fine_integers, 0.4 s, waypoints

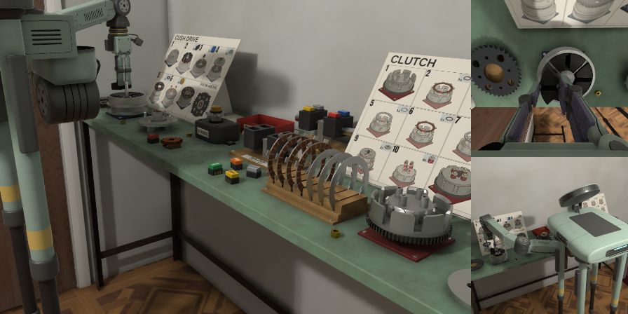R 559 503 120, 0 0 -100, -1 -100 0, 33. Base. Camera -61 -1011 356, 57 76 -31, 81 -59 1
55911,50294,11957,-31398,86,40,3296,0,0,0

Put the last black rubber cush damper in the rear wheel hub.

55915,50301,9152,-31395,145,14,4,-12,-12,1
